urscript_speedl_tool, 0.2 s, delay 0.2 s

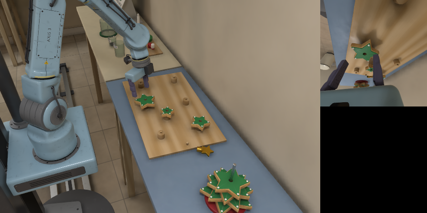R -57 627 892, 14 99 -10, 58 0 82, 63. Camera 719, 0 64 77, 100 0 0

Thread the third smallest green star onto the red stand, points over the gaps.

speedl(in_tool([0.014, 0.003, 0.087, 0.00, 0.00, 0.00]), a=5)
rq_move(30)
